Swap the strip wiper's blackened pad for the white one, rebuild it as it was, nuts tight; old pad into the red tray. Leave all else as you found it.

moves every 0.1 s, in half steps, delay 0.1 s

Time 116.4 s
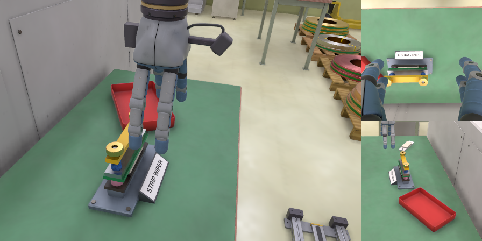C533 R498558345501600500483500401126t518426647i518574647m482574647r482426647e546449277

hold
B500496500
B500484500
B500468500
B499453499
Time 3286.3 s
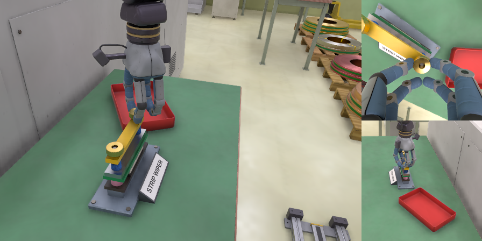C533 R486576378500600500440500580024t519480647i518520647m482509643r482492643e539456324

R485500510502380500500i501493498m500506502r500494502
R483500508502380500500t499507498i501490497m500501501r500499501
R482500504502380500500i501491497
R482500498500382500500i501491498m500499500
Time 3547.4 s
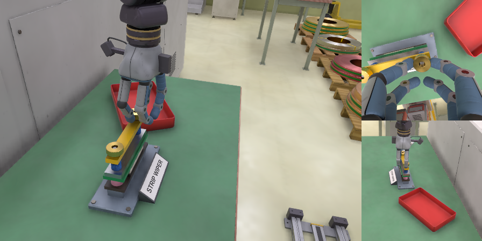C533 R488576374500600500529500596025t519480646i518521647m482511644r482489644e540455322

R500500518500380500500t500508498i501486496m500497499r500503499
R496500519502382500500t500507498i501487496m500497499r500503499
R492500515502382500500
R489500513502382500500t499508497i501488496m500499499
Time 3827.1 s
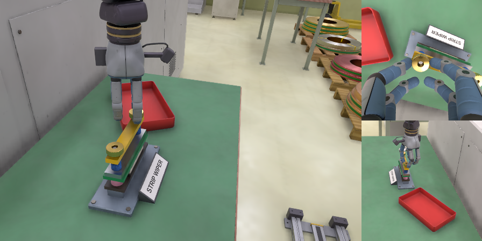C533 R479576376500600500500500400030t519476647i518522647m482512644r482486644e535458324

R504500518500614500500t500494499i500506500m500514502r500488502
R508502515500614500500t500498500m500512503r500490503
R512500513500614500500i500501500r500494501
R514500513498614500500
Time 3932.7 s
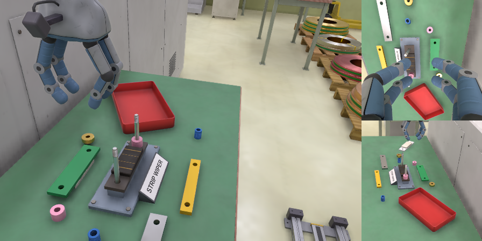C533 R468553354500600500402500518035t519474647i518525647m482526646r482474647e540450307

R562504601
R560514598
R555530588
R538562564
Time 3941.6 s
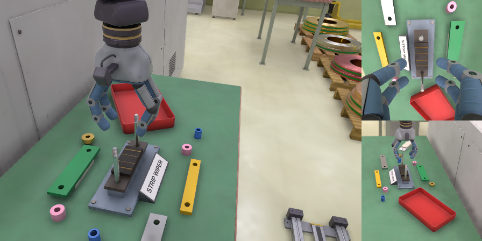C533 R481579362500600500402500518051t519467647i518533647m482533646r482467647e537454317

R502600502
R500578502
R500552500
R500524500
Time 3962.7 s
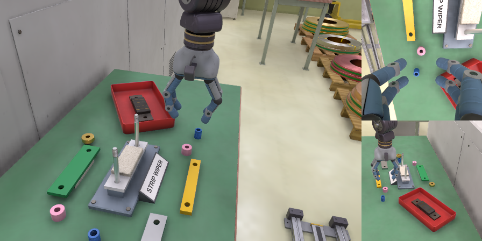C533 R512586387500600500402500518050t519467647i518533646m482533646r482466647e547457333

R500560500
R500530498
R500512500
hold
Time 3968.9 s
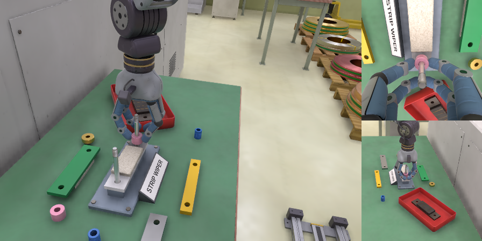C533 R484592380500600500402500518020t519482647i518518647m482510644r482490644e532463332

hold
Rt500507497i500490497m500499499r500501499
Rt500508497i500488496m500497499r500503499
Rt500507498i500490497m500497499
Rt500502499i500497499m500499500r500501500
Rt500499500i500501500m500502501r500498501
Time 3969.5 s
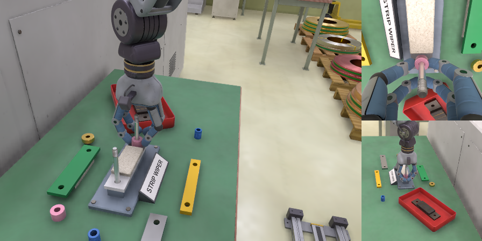C533 R484594380499600500402499518020t519482646i518519647m482508643r482492643e531464332

Rm500503501r500497501
Rt500499500i500501500m500503501r500497501
Rt500499500i500501500m500503500r500497500
Rt500496500i500503500m500504500r500496500
Rt500493500i500506500m500510501r500489501
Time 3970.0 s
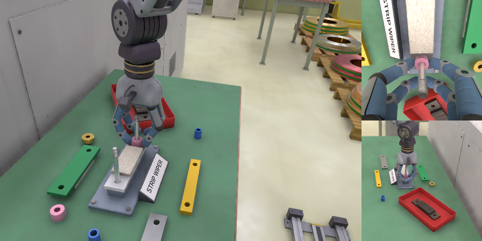C533 R484594380499600500402499518023t519481646i518520647m482511644r482490644e531464332

Ri500506500m500512502r500488502
Rt500497500i500503500m500511502r500489502
Ri500501500
Rm500504501r500496501
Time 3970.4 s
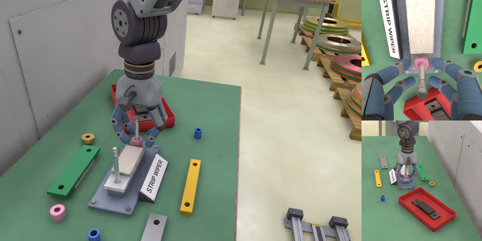C533 R484594380499600500402499518035t519474647i518526647m482523646r482477646e531464332

hold
hold
R500480500
R500458500
R500424500
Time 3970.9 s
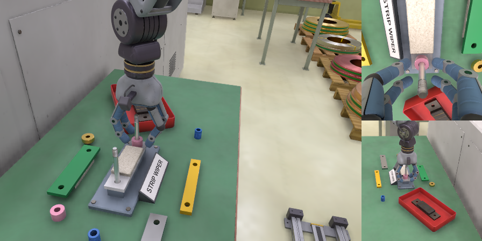C533 R484592380499600500402499518035t519474647i518526647m482525647r482475647e533463331

R500404498
R499388494
R492394485
R475422457
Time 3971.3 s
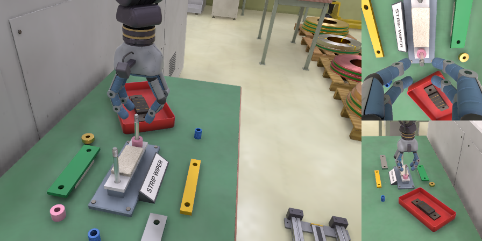C533 R484572380499600500402499518035t519474647i518526647m482525647r482475647e540455323

R453456427
R443486406
R440496402
R438500400
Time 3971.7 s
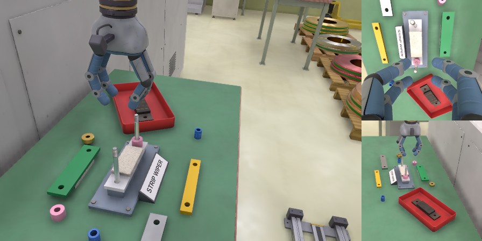C533 R475564365500600501402500518035t519474647i518526647m482525647r482475647e539452314

R438500400
R440502400498500500500
R440508402
R443528410
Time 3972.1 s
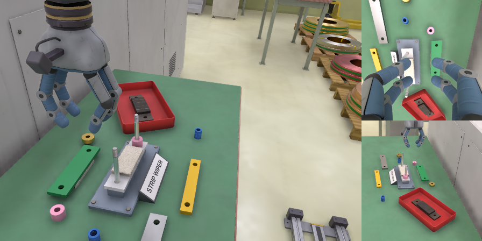C533 R463564345500600501402500518035t519474647i518526647m482525647r482475647e534453306

R451552421
R465580446
R480596468
R490606487
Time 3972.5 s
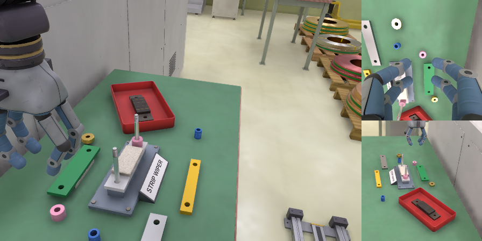C533 R454576331500600500402500518035t519474647i518526647m482525647r482475647e523458304

R498602496
R500584500
R500558502
R500528502
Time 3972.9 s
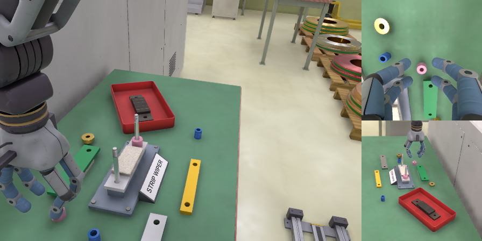C533 R453594330500600500402500518035t519474647i518526647m482525647r482475647e516463307

R500510502
R500500500
hold
R500502500
R500510498
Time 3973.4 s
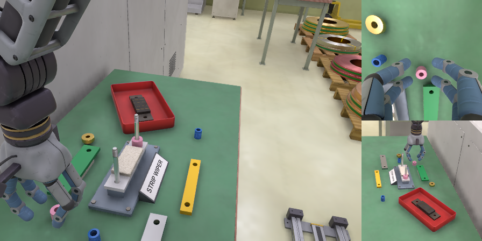C533 R453597330499600500402499518035t519474647i518526647m482525647r482475647e514465308

R502522498
R502528498
R500528500
R500518500
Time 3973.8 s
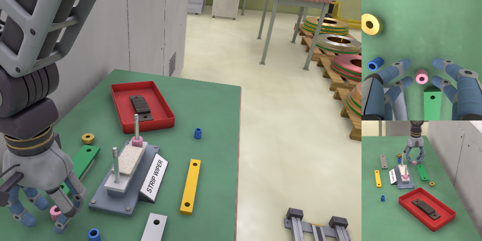C533 R453602329500600500402500518035t519474647i518526647m482525647r482475647e511467309

hold
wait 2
Rt500503500i500496500m500496500r500503500
Rt500507500i500494500m500495500r500505500
Rt500510500m500495500
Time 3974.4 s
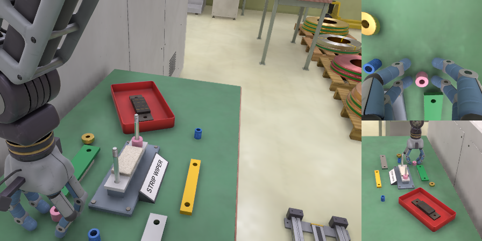C533 R453603329499600500402499518032t519476647i518524647m482524647r482476647e511468309

Rt500505500i500494500m500495500r500505500
Rt500504500i500494500m500495500r500505500
Rm500495500r500505500
Rt500503499i500497498m500496498r500504498
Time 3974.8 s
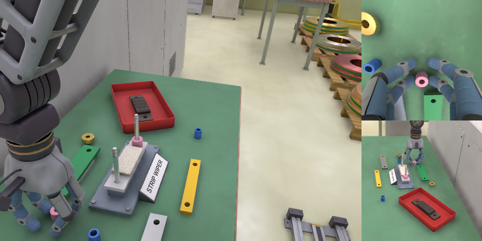C533 R453603329499600500402499518018t519483647i518517647m482519647r482481647e511468309

Rt500506497i500492496m500491496r500509496
Rt500510496i500487494m500485494r500515494
Rt500509496i500487494m500483493r500517493
Ri500491496
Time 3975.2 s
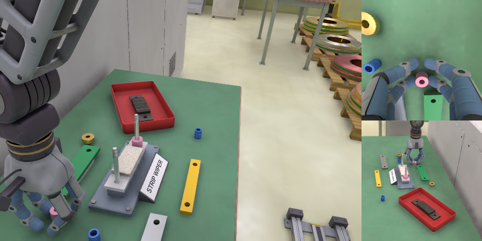C533 R453603329499600500402499518005t519489644i518510643m482518646r482482646e511468309

hold
Rt500497502i500504503m500493498r500507498
R500494500t500494503i500509504m500497500r500503500
R500476500i500508503m500497499
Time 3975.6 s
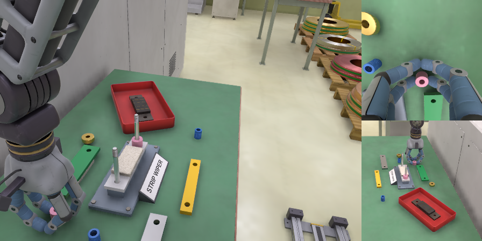C533 R453603329499600500402499518000t519491644i518507643m482517646r482482646e511468309

R500450500t500494502i500508503m500499500r500501500
R500418500t500497501i500504502m500496500r500504500
R502394500r500505500
R506384501m500495500r500506500
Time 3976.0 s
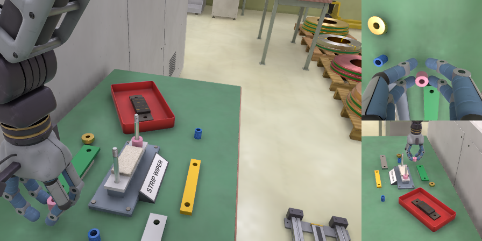C533 R453591329499600500402499518014t519485646i518515646m482518647r482481647e519461306

R519392510m500494499r500506499
R548416529r500507499
R576446546m500493498r500507498
R593478554m500493498
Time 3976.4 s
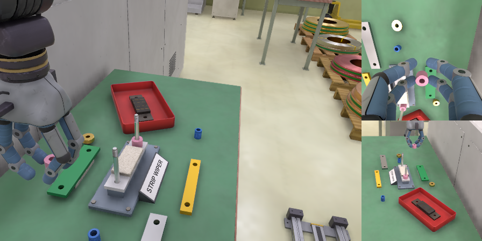C533 R460571333499600500402499518015t519485646i518516647m482518648r482482648e533452304

R591500552m500492498r500508497
R569516540m500492497
R541520525m500491497
R518514512r500508497
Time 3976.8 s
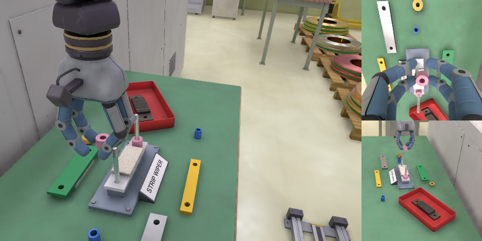C533 R476572342499600500402499518015t519485646i518516647m482518648r482483648e541450306

Rm500490497r500509496
hold
Rm500489496r500510496
hold
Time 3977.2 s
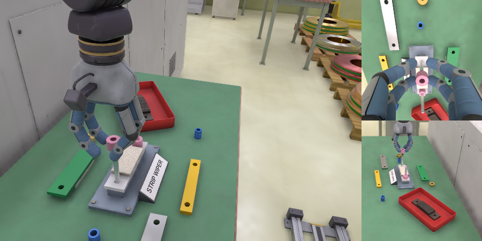C533 R477573343500600500402500518015t519485646i518516647m482518648r482483647e541450306

hold
R500504500m500488496r500511496
R502510502
R502516504m500488495r500512496
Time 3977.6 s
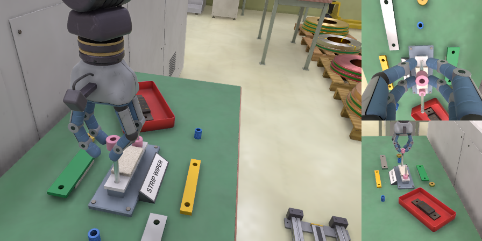C533 R477573343500600500402500518015t519485646i518516647m482517647r482483647e540450307

R500520502m500487495
R498524502
R500524500m500487495r500513495
R502516500
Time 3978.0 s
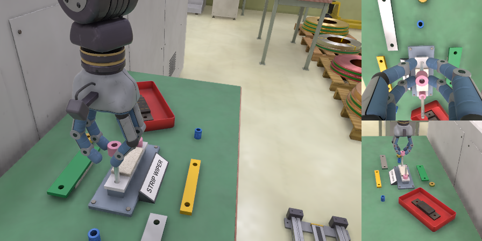C533 R477577344500600500402500518015t519485646i518516647m482517647r482483647e538451308

Rm500486495
R500500500r500514495
hold
Rm500485494
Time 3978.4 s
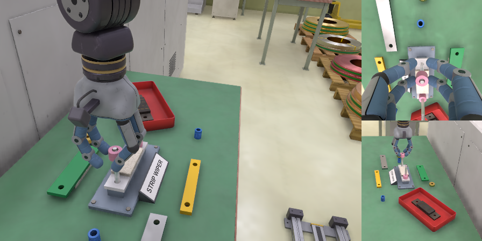C533 R477579344500600500402500518015t519485646i518516647m482517647r482483647e537452308

R500510500r500515495
R500528500
R500548500r500516494
R500564502m500484494
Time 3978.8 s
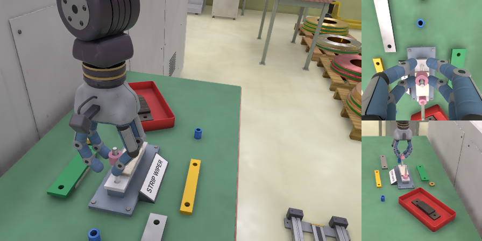C533 R478584344500600500402500518015t519485646i518516647m482517647r482483647e535453310

R500564502
R500548500r500517494
R500526500
R500512500m500483494
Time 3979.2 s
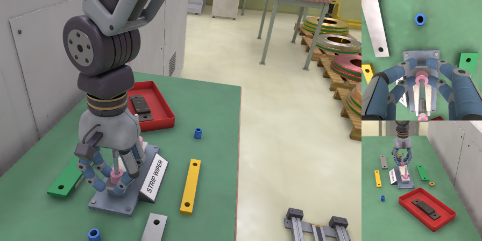C533 R478594344500600500402500518015t519485646i518516647m482517647r482483647e529457314

Rr500517493
Rr500518493
Rm500483493
Rt500498501i500502500m500484494r500516494
Rt500494500i500505500m500488494r500512494
Rt500491500i500509500m500493495r500507495
Rt500491500i500509500m500496495r500504495
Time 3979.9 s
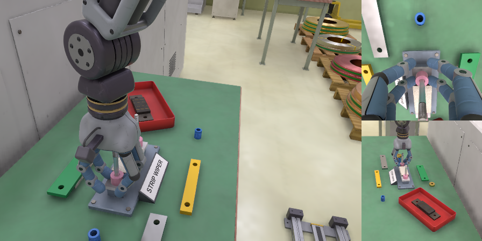C533 R478594344500600500402500518024t519480647i518520647m482517646r482483646e529457314

Ri500506500m500497496r500503496
Rm500498498r500502498
Rm500500499r500500499
Rm500501500r500499500
Rm500502501r500498501
Rm500503502r500497502
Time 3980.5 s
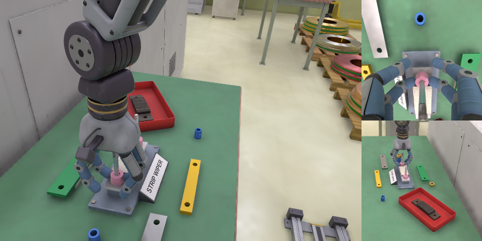C533 R478594344500600500402500518035t519474647i518525647m482519644r482481644e528457314

Rm500505502r500495502
R500498500t500499500i500501500m500506502r500494502
R500484500t500496500i500505500m500508502r500491502
R500464500t500493500i500508500m500510501r500490501
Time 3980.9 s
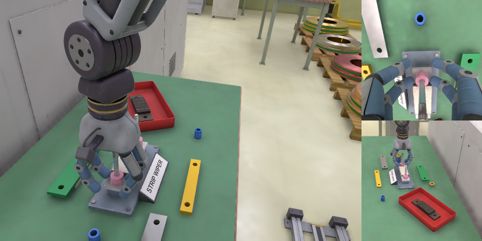C533 R478594344500600500402500518036t519474647i518526647m482524646r482476646e529457313

R500432500
R500408500i500504500
R498392500
R491394505
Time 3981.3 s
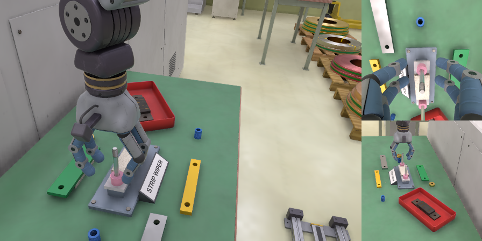C533 R478582344499600500402499518049t519467647i518533647m482532647r482468647e536453309

R468412522
R443436543
R422470557
R417498562
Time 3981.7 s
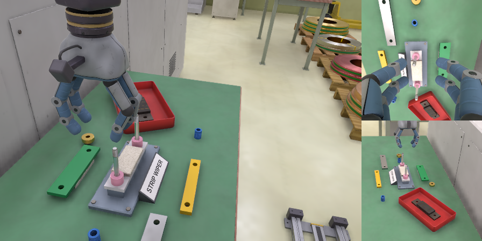C533 R469563350500600500402500518050t519467647i518533647m482533647r482467647e537452309

R422536557
R437564546
R459588529
R480600514
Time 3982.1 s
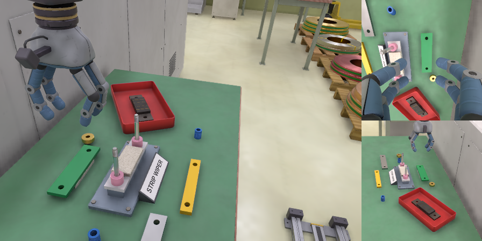C533 R455571360500600500402500518050t519467647i518533647m482533647r482467647e523462318

R493604507
R498602502
R500582500
R500558500
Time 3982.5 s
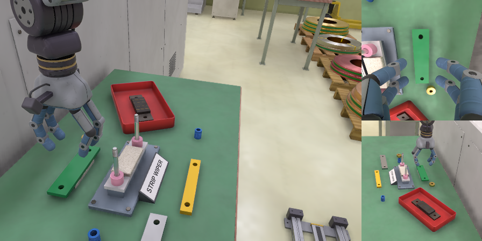C533 R453592361500600500402500518050t519467647i518533647m482533647r482467647e515470323

R500528500
R500512500
hold
hold
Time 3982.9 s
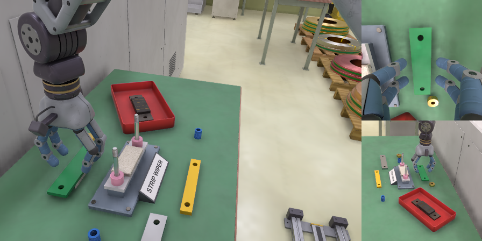C533 R453597361500600500402500518050t519467647i518533647m482533647r482467647e514472324

R500510500
R500522500
R500530500
R500526500
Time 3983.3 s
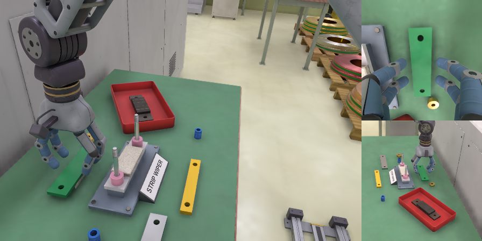C533 R453600361500600500402500518050t519467647i518533647m482533647r482467647e512474325

R500518500
hold
hold
hold
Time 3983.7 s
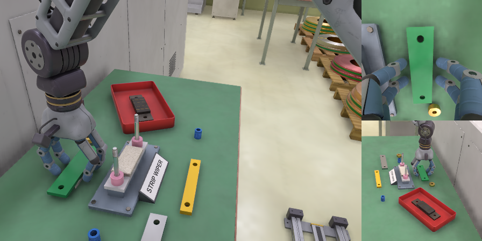C533 R453603361500600500402500518050t519467647i518533647m482533647r482467647e512475326

Rt500504500i500496500m500496500r500504500
Rt500507500i500493500m500493500r500507500
Rt500510500i500490500m500490500r500510500
Rt500503499i500496499m500496499r500504499
Rt500510497i500485496m500485496r500515496
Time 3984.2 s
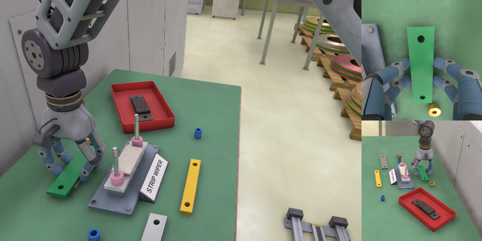C533 R453603361500600500402500518037t519474647i518527647m482527647r482473647e512475326

Rt500519493i500472490m500473490r500527490
Rt500526489i500465484m500465484r500535484
Rt500525490m500466485r500534485
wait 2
R500480500
R500454500
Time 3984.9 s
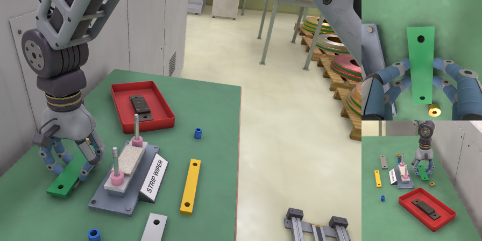C533 R453603361500600500402500518033t519476646i518525646m482525646r482476646e512474325

R500420500
R502400500
R506384499
R516388500500498498500
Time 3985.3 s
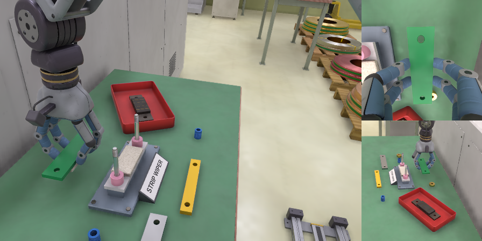C533 R453589361500600500402500518033t519476646i518525646m482525646r482476646e517468322

R548410500
R583442500
R605472502
R605496502
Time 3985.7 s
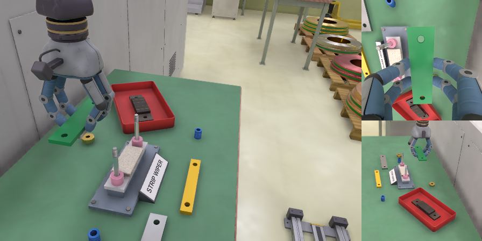C533 R465570362500600500402500517033t519476646i518525646m482525646r482476646e533456316

R585512502
R555518502
R524514501
hold
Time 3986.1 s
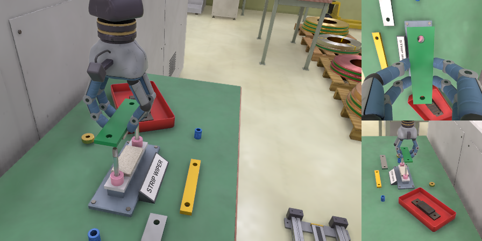C533 R480572362500600500401500517033t519476646i518525646m482525646r482476646e539453315

hold
R500500500
hold
R500504500500502500500
R500510500
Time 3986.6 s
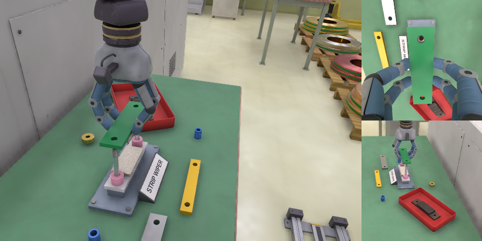C533 R481573362500600500402500517033t519476646i518525646m482525646r482476646e539453315

R500516500
R500518500
R500524500
R500530500
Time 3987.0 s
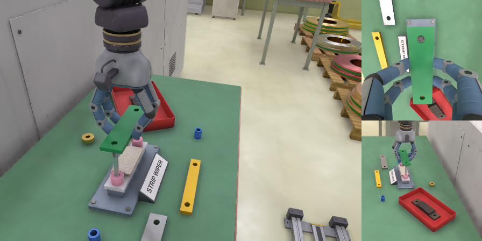C533 R481576362500600500402500518033t519476646i518525646m482525646r482476646e538454316

R500528500
R500522500
hold
R500504500
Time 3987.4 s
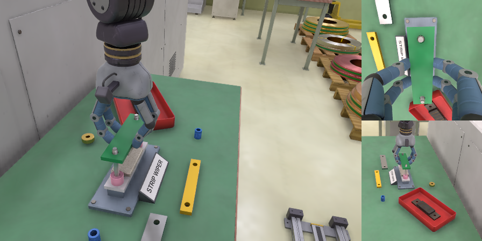C533 R481581362500600500402500518033t519476646i518525646m482525646r482476646e536455318

hold
hold
R500512500
R500528500
R500542500
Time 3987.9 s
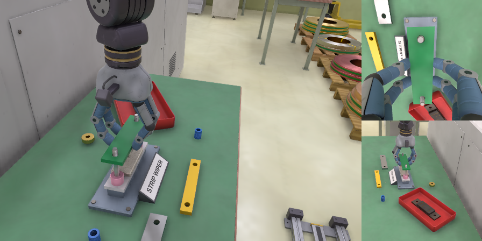C533 R481583362500600500402500518033t519476646i518525646m482525646r482476646e534456319

R500544500
R500536502
R500524500
R500512500
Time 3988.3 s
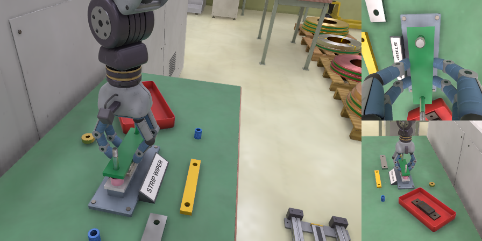C533 R481591362500600500402500518033t519476646i518525646m482525646r482476646e531459322

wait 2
Rt500512496i500482494m500482494r500518494
Rt500499500i500499500m500499500r500501500
Ri500501500m500501500r500499500
hold
Rt500500499
Rt500499500i500501500m500501500r500499500
